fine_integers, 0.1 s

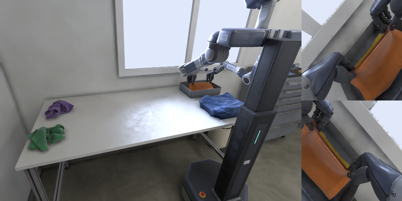R 641 -211 901, -3 -1 -100, 93 36 -4, 2, tips 15 37 124, 22 54 126, 8 54 126, -12 47 122, -27 49 109. L 633 -8 903, -2 1 -100, -96 29 3, 1, tips 16 -36 124, 21 -52 126, 4 -51 127, -13 -48 122, -27 -49 109. Base. Camera -734 849 1491, 85 -27 -46, -28 -96 4
64100,-21059,90094,-17605,-25748,436,196,1526,3705,12391,2154,5358,12559,822,5445,12626,-1243,4731,12198,-2725,4892,10920,63299,-826,90254,18672,-25079,-326,137,1583,-3550,12401,2140,-5249,12628,439,-5125,12700,-1255,-4761,12173,-2719,-4927,10908,0,0,0

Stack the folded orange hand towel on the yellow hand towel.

65169,-21080,88994,-17593,-25730,532,0,2175,7885,9971,1893,2891,11269,519,3915,11842,-1205,4654,12119,-2801,4935,10913,64397,-748,89264,18649,-25009,-439,0,2174,-7903,9894,1822,-2437,11125,516,-3439,11752,-1245,-4720,12154,-2703,-4991,10904,-1,3,-2
